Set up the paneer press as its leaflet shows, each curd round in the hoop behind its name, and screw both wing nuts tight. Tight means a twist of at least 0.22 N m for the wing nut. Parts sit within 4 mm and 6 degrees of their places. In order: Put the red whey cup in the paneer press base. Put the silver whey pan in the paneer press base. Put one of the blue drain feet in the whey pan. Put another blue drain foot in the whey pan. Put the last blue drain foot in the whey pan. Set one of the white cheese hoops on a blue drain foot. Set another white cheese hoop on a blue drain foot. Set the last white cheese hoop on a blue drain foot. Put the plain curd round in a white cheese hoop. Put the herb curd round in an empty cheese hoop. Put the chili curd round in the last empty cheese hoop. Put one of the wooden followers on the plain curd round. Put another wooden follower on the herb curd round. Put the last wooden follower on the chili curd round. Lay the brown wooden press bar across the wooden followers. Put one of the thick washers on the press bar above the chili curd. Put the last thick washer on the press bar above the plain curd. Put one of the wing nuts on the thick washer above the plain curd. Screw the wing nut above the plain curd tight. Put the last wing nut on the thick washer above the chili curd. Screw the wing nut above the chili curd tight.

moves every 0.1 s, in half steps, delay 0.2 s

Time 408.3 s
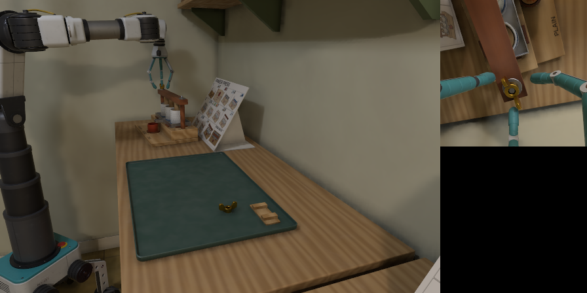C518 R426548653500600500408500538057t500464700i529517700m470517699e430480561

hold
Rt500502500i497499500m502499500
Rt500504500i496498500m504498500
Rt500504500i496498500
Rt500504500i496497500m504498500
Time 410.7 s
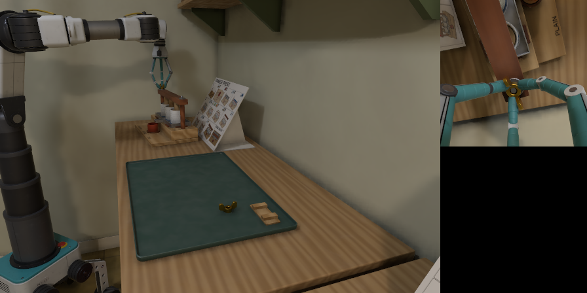C518 R427548653500600500408500538015t500487698i512506699m487506700e430480561

R496496499500622500500
R496496499500634500500t500516494i474488489e498494503
R497496498500638500500
R497496498500640500500
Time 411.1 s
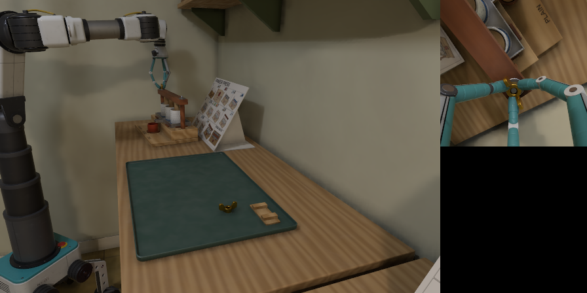C518 R427548653500600500430500572014t500487698i512506699m488507699e429479561

R498496499500640500500e499494502
R498496499500640500500i473489489m524486489
R497496498500640500500
R497496498500642500500t500519493i469488486m526483487
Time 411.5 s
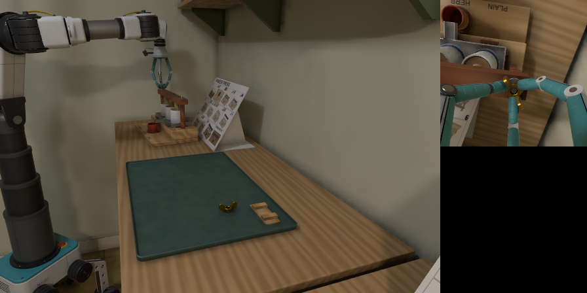C518 R427548653500600500503500600014t500487698i512506699m488507699e429478561

R497496498498642499500t500516494i472490488m523485489e498498503
R496496499498640499500t500517494i470490487m524483488
R496496499498634499500t500520492i465490484m525481486e496490502
R497496500501622498500t500523491i460490482m526478485
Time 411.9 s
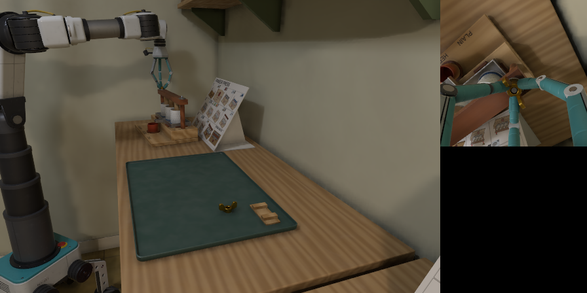C518 R427548653499600500575500566014t500487698i514504699m489508699e429478560

R496496502501586498500t500524490i457492480m525475484
Rt500523491i455494481m523473485
Ri453497480m520471485
Rt501522491i452499480m520469484
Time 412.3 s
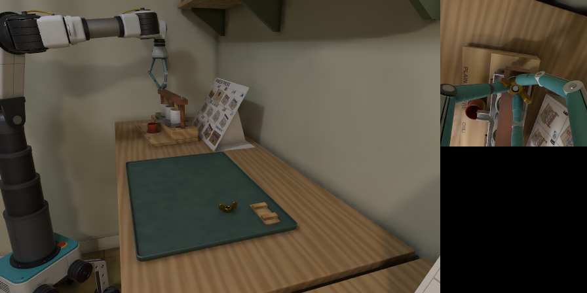C518 R426548652500600499600500502015t500488698i518499699m495511698e429477560

Rt501522491i451500480m519468484
hold
R498494506500496500500t501522491i450501479m519466484
R498494506500482500500t501522492i450502479
